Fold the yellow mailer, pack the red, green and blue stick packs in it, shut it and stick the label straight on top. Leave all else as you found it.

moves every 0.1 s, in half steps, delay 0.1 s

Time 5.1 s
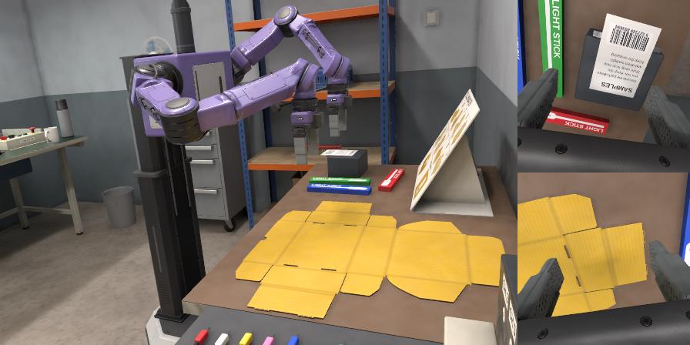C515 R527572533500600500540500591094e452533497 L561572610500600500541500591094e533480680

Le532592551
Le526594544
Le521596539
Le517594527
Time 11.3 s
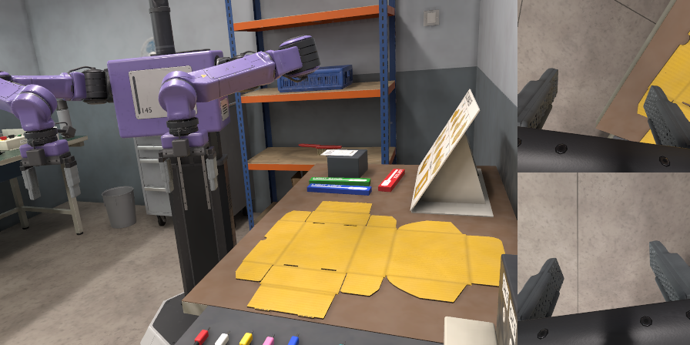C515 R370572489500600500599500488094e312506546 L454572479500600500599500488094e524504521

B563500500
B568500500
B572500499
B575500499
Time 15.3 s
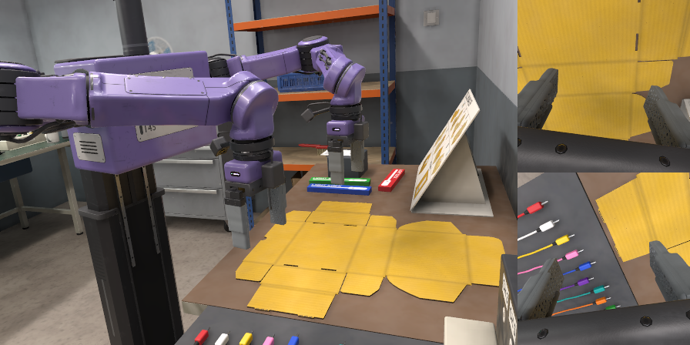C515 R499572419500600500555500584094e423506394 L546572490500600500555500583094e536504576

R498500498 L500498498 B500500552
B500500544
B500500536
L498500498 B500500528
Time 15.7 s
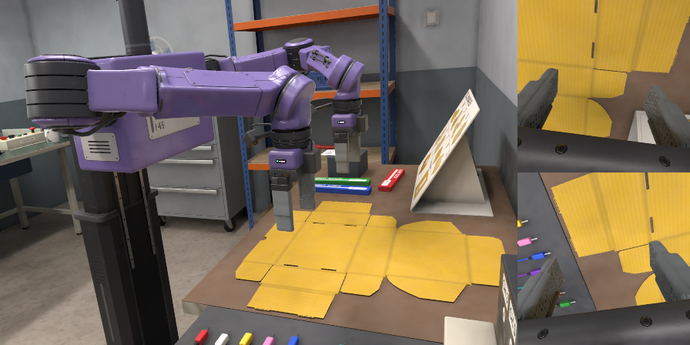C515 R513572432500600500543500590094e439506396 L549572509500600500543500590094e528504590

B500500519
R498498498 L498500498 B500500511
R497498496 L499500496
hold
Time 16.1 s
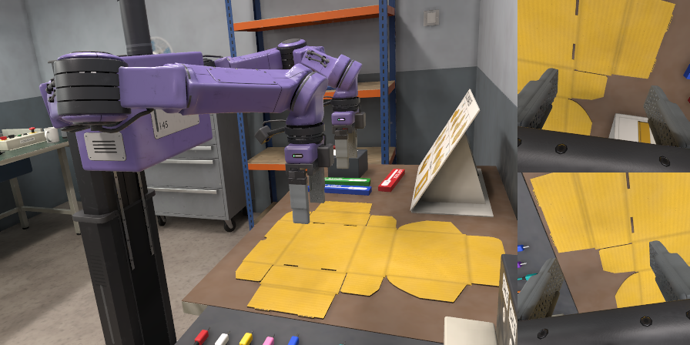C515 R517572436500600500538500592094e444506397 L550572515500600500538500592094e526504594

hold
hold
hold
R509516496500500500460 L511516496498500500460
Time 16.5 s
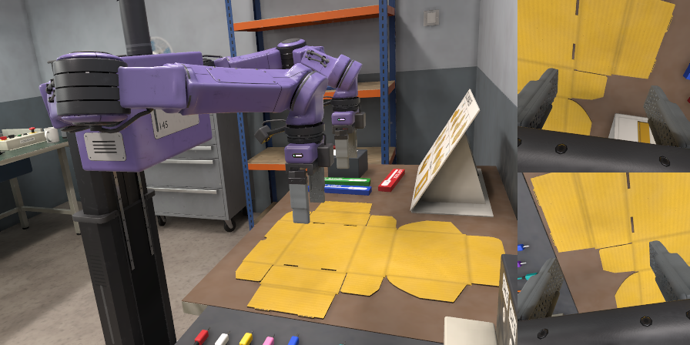C515 R517572436500600500538500592094e444506397 L550572514500600500538500592094e526504594

R522536488502500500460 L523534492498500500460
R541564480504500499460 L542564484496500503460
R556584472506500497482e531550515 L557586479494500503485e512552467
R565600468508500497500 L569600475492500503500
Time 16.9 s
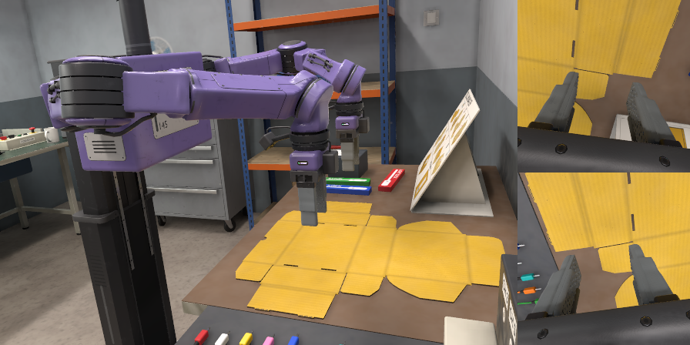C515 R521578434500600501538499592044e447510398 L554578513499600499538502592044e527509590

R567606466508500497500 L570606473492500501500
R562606471505500495500 L563604476
R551600477505500495500e536560532 L551600481494500499500e506560452
R534588486e525554526 L532588488e500554467
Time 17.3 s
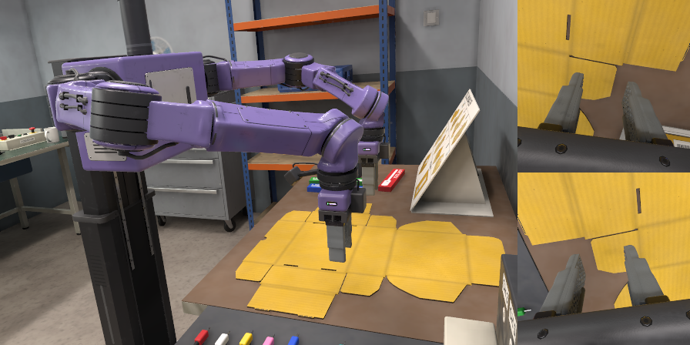C515 R532595429501600505538495592044e454520403 L565595509497600495538505592044e529519582

R517574493e513546518 L517574493
R506556499 L506556497
R500542500 L500542498
R500524500
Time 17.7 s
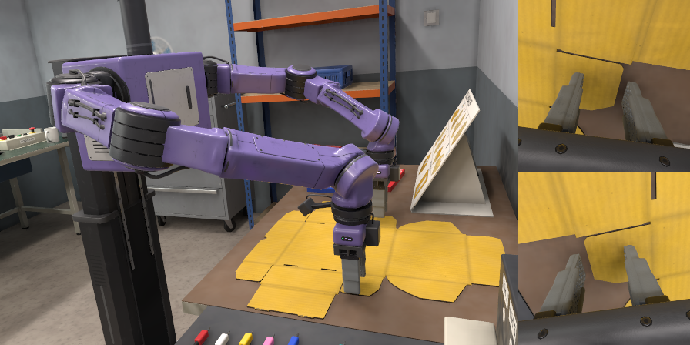C515 R535607427502600507538493592044e456526406 L568608507497600494538507592044e528525578

L500512500
hold
hold
R503508506 L497508496
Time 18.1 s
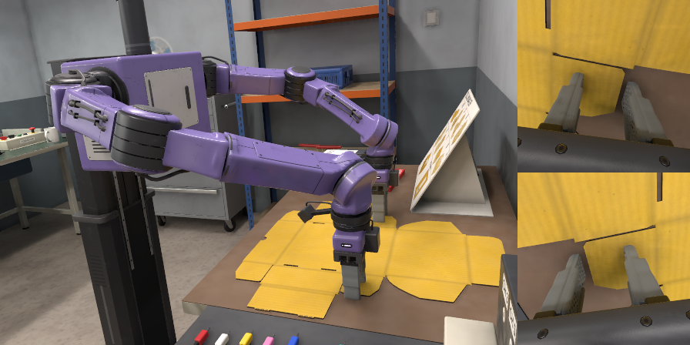C515 R535609427503600506538493592044e457526406 L568609507498600494538506592044e528525578

R504506509 L496506491
R506504513 L496504487
R507502515 L493502485
R506500513 L496500487
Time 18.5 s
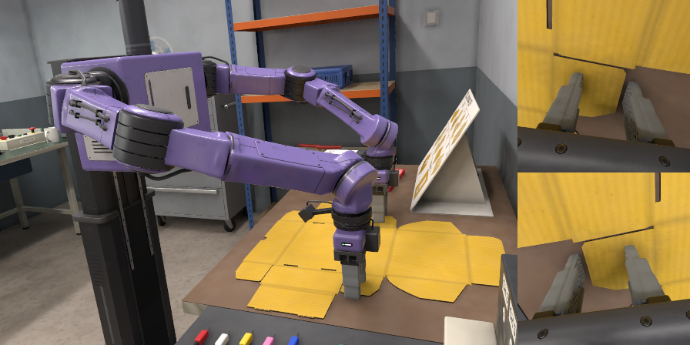C515 R535609428502600505538494592045e457526407 L567609506498600495538506592044e529525577

R504496509 L496496491
R503492506 L499492494
R503488506 L499488494
R503482508 L497482492
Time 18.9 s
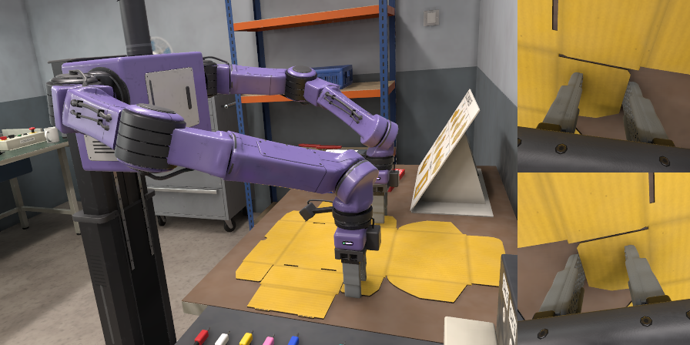C515 R536608429502600506538494592045e457525407 L568608506498600494538506592045e529524577

R502478510 L495476493
R504470511 L494470489496500503500
R505464515506500497500 L493464485494500503500
R508458521511500496500e492490491 L490458479489500506500e500492510
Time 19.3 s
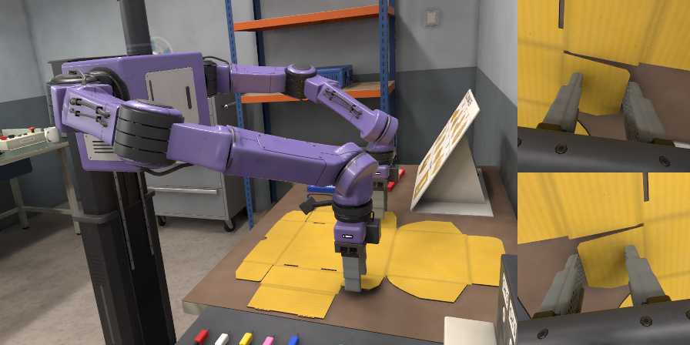C515 R536604429503600506538494592045e457523406 L567604505497600494538507592045e529522578

R511452526517500493500e488494488 L487452474483500507500e499494518
R515450536523500490500 L483450464475500511500
R518450545528498489500 L480452455472500511500
R522454555532498488500 L476456445470500514500
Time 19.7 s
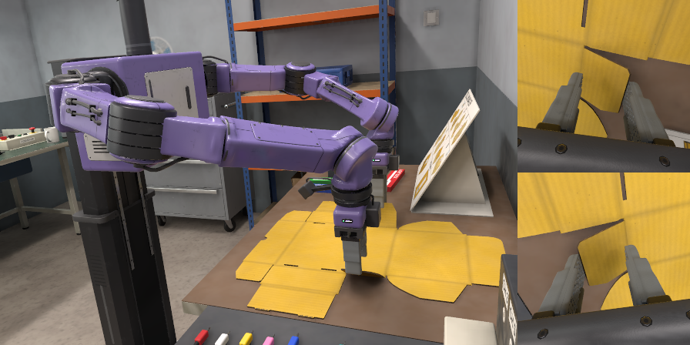C515 R538596433507599515538483591045e455522404 L566595501494598484537517591045e529521581

R526464562532500488500 L474464438468500514500
R526478566532500488500 L472478434468500514500
R529490568532500488500e501526504 L471492432468500514500e497526496
R526508566525500491500e508530511 L472508436476500513500e498530486
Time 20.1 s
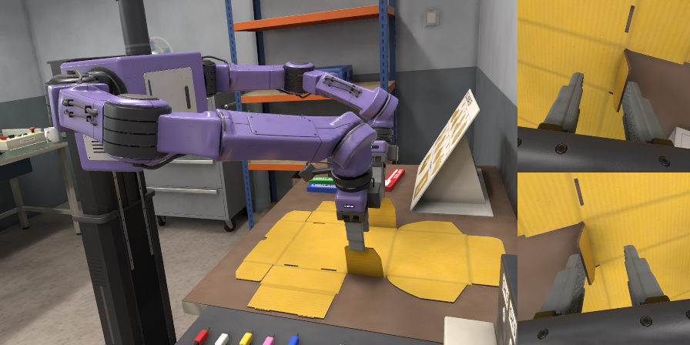C515 R542589443514594532536465587043e455522404 L562589491487594467536535587043e529521581

R526524562517500493500 L475524440e497532474
R522540555 L478540447493500505500
R518554545 L482554455
R517550538 L485550462
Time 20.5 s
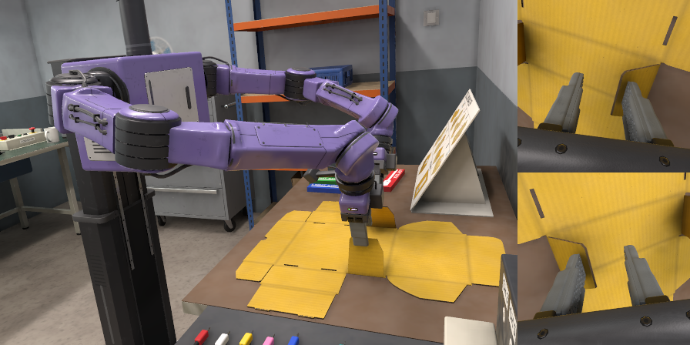C515 R546594452516591538535458584044e458527408 L558594482483591462534542584044e528526576

R509554529 L487552472
R505556517 L489556484
R503552508e509530517 L497554492
R502538502 L500538498
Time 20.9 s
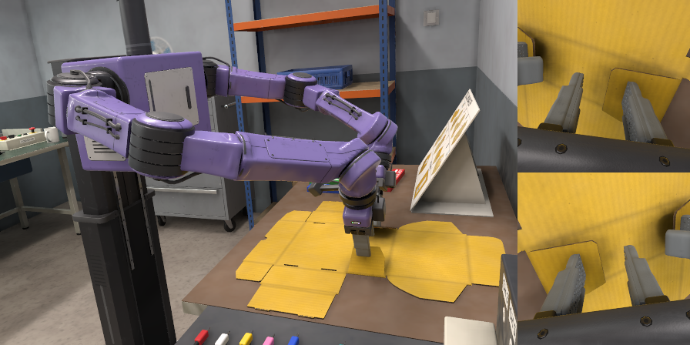C515 R547603456516591539535458584043e461531411 L556603478484591461534542584043e528530571

hold
L500512500
hold
hold
R497492496498500502500 L501492504504500499500
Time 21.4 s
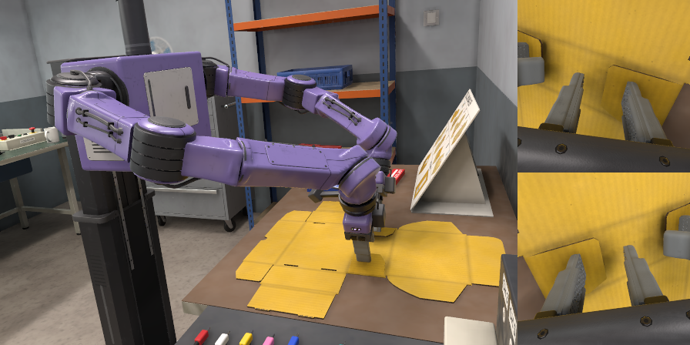C515 R547604456517591538534458584043e461532412 L556604478484591461535542584043e527531571

R494472491495500505500 L500470510506500499500
R487440486491500506500 L501440518509500496500e508462521
R483412483487500506500 L498412525513500496500e508448523
R465402476483500507500 L493402542517500493500e506440535
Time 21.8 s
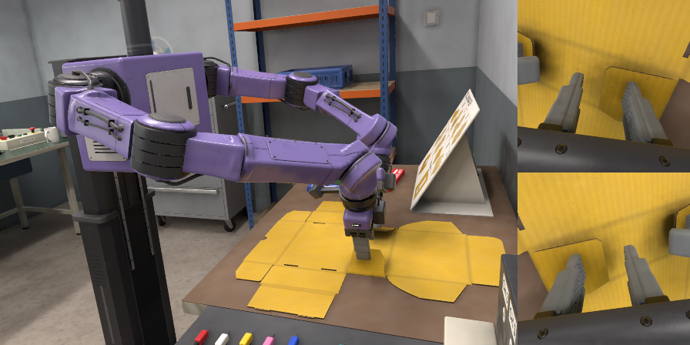C515 R546599455515592535535462585044e460526409 L556599480485592464535539585044e529526574

R449412465481500507500e469442463 L489412561519500493500e505438548
R426444448481500507500e448454450 L484446590521500492500e500450567
R405476436481500507500e431470443 L478476612521500492500e493462585
R390500429481500509500e420480441 L472500627521500494500e483476595
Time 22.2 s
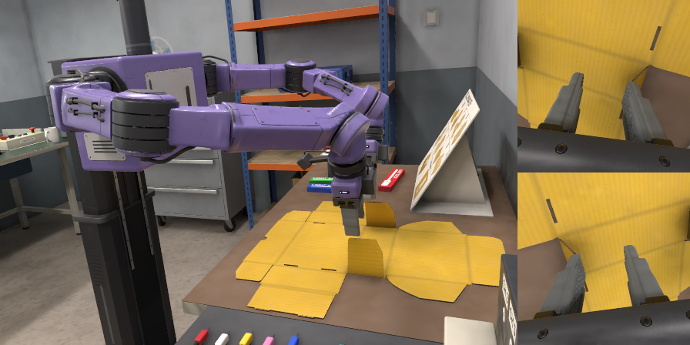C515 R537586449511596525537472589044e453518402 L555586491490596474537528589044e529517584

R385510425481500509500 L471510633519500494500e479484597
R388522421481500509500 L476522635517502495500e473492596
R397530415483500509500 L483532633517502495500e469498589
R407544411485498509500 L497546629515500495500e465506586
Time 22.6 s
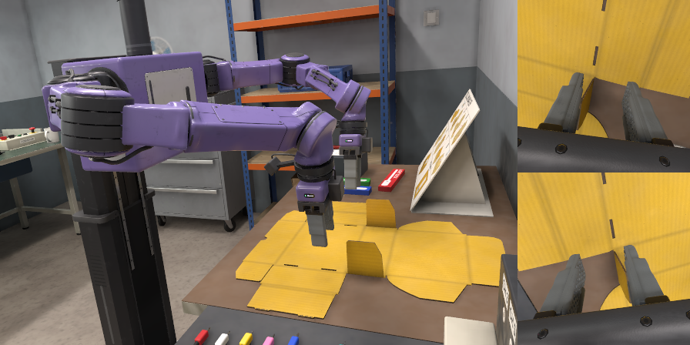C515 R519587436507599515538483591044e438516393 L550587513494599484538517591044e525515600

R419556409487498506500 L506556623513500496500e466512571
R432566417489498506500 L511566608511500496500e468518561
R447570430492500503500 L510570588509500496500e475520543
R466570455494500503500 L506570556
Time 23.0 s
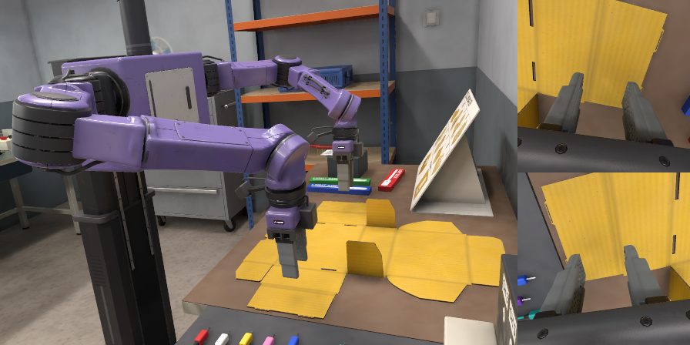C515 R506596422504600508538491592044e427519390 L551597532497600491538509592044e519517611

R484564477 L503564526504500499500
R495552495 L501554508
R500542500 L500540500
L500526500
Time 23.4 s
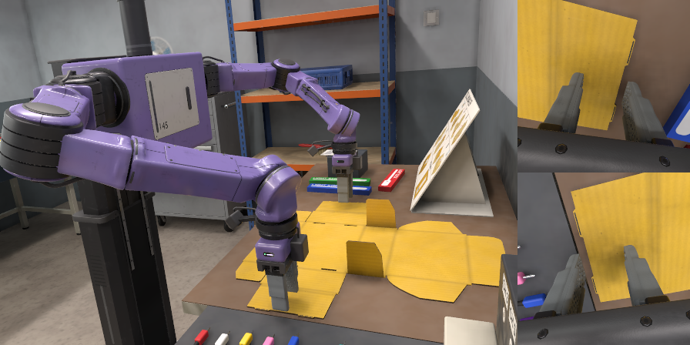C515 R502607418503600506538493592044e427522390 L552607537497600494538507592044e519520610

R500510500
hold
R500504500
hold
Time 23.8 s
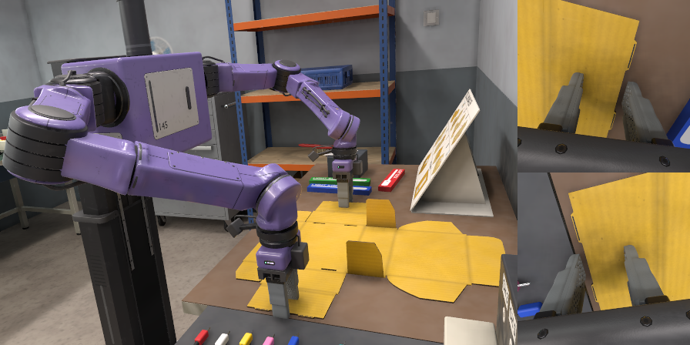C515 R502609418503600506538494592044e427522390 L552609537498600494538506592044e520520610

hold
R501504506 L497504494
R504504509 L496504491
R504504513 L496504487
R507502515 L495502483
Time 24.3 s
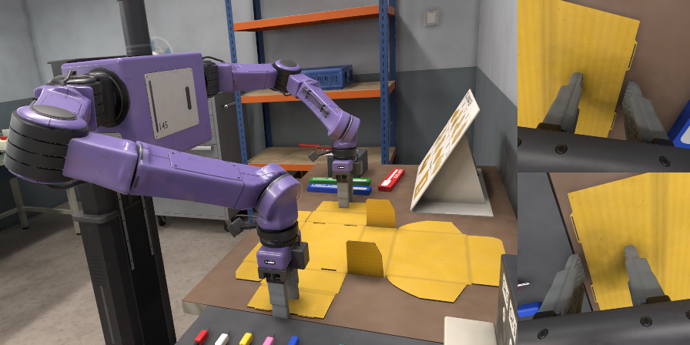C515 R503609418502600505538494592045e428522390 L552609537498600495538506592045e520520609

R506500513 L495500485
R506496509 L498498488
R503494508 L499494492
R503490508 L499490492
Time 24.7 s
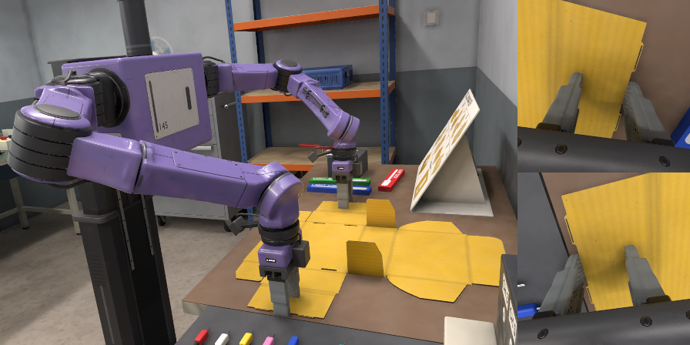C515 R503608419502600505538495592045e429522390 L551609536498600495538506592045e520520609

R503484508 L497484492
R504478509 L494478491
R504472511 L494472489
R505468515 L493466485e497492507
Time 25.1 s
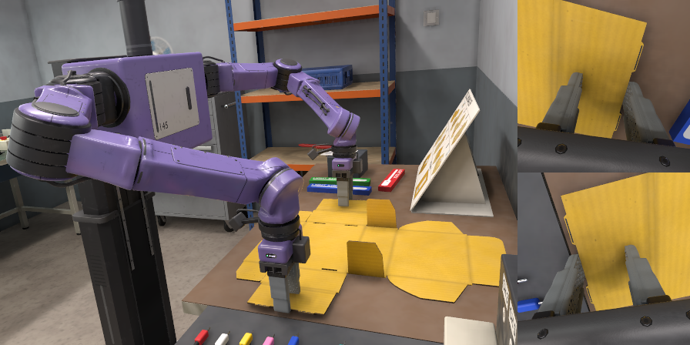C515 R503606419502600505538495592046e428520390 L551606536498600495538506592046e520519609

R508462521504500499500 L492460479494500501500e498496502
R511456526506500497500e500492500 L489456474
R515454536508500497500 L485454464492500503500
R518454543509500496500 L482454455492500503500
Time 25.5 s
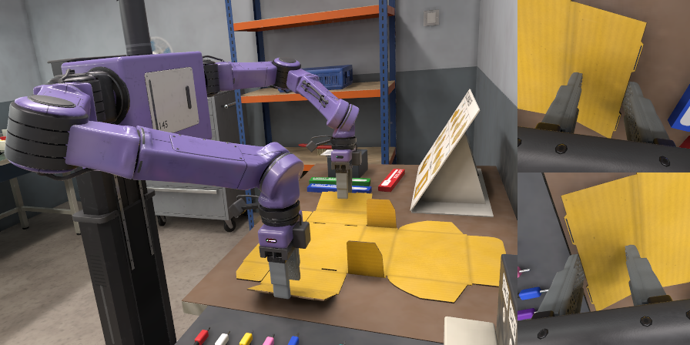C515 R504599422503600505538494592046e428518390 L550599533498600494538506592046e520517609

R522460553509500496500 L478460445491500504500
R523468561509500496500 L475468440491502504500
R526480562509500496500 L475480440491502504500
R522492555 L478490445
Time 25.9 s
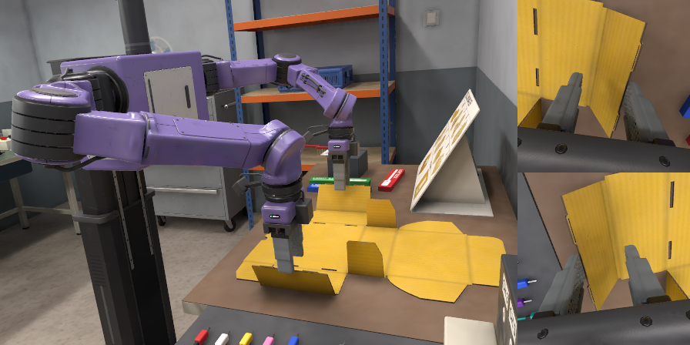C515 R507591430504600508538491592045e432516391 L547591525497600491538509592045e522514606

R511504525 L489504475
R496514489502500500500 L504512509498500502500e494512511
R482520458 L516520542
R476520447500500502500 L520520553
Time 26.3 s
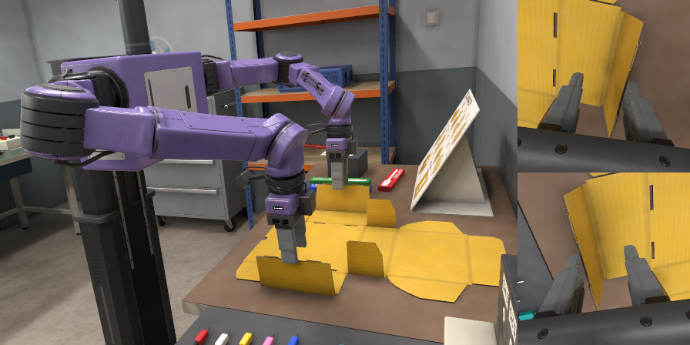C515 R508591430504600509538490592044e432515391 L547591525497600491538510592044e522515606

R470510467500500502500 L502510546500500500500
R463498497498500502500e468502492 L477498529502500500500
R448500538496500501500e472504493 L437498509504500497500
R435512569 L406512495
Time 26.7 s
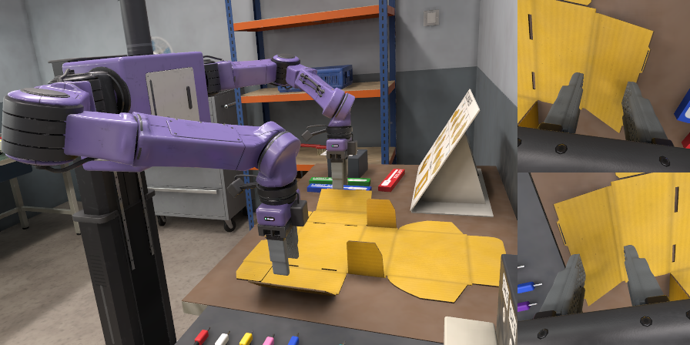C515 R502592428503600508538491592044e426516389 L545592530497600491538509592044e519515611

R429526588 L386528488504500499500
R429534592498500502500 L383534485e500514500
R436542583 L396542486
R447552567 L415550489
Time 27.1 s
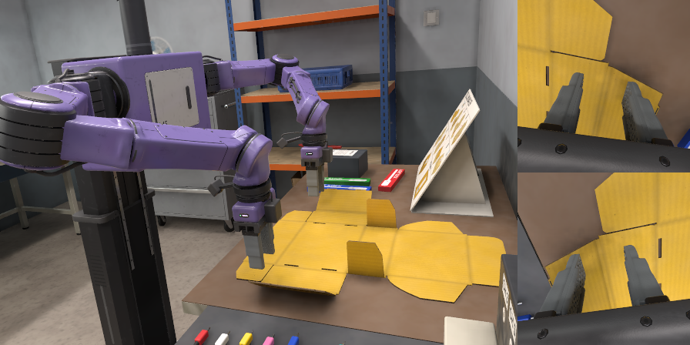C515 R490597442503600506538493592044e426517389 L526597528497600493538507592044e519517612

R467556543500500500500 L448556493
R484556521e513526506 L475556494
R497546507e509524504 L493548497
R500538502e505522503 L500538498
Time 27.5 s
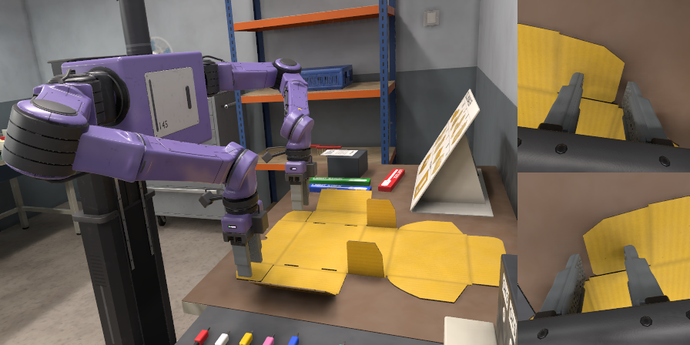C515 R486606448503600506538493592044e428521390 L519606527497600493538507592044e520520609

R500522500 L498522500
hold
hold
hold
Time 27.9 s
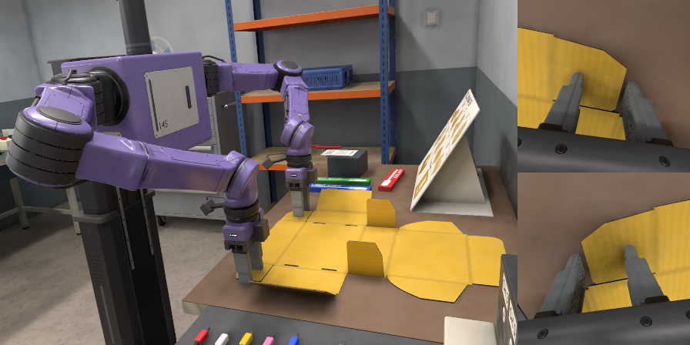C515 R486609448503600506538493592044e428523391 L519609527498600493539507592044e521521608

R501504504 L497504496
R504504509 L496504491
R506504511 L496504489
R506502513 L495502485
R506500509 L498500488
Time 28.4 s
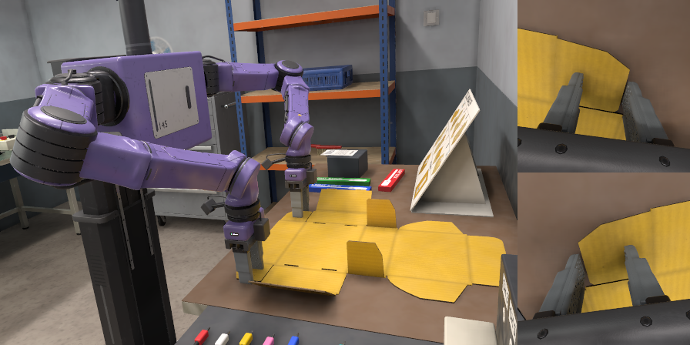C515 R487609449502600505538494592045e430523391 L519609526498600494539506592045e521521607

R505496507 L499496492
R505492505 L499492492
R503488506 L499488492
R501482508 L497482492
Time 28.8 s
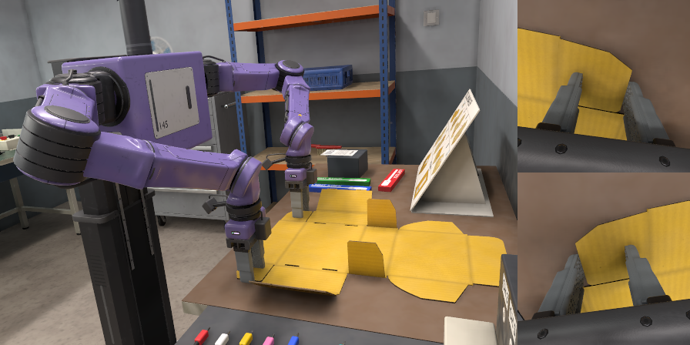C515 R487608449502600505538494592046e430522391 L519608526497600495538506592046e522521606

R502476510 L497476492
R504470511 L496470489
R507464515506500497500 L493464485494500503500e497494507
R508458521511500494500 L492458479489500504500
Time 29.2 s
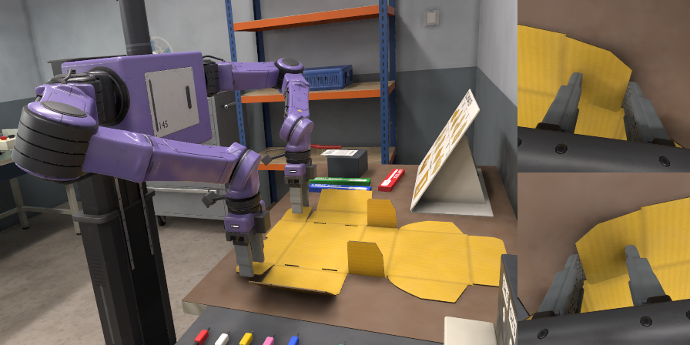C515 R487604450502600505538494592046e430520391 L519604525497600494538506592046e522519607

R511452526519500493500 L489454474481500507500
R515450536526500489500 L485450464475500511500
R518452545530500488500 L482450455472500511500
R522458555532500486500e483506497 L478456445468500514500
